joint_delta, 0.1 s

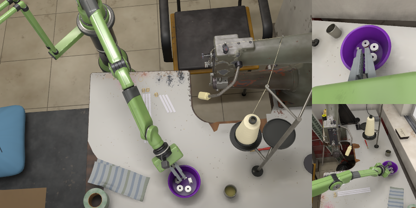R joints 23 95 20 39 18 131, 727 -255 37, 80 -13 -58, -22 -97 -9, 7. Camera 921 -418 1406, -33 22 -92, 73 68 -10

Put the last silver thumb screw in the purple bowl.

R500504490484506514493
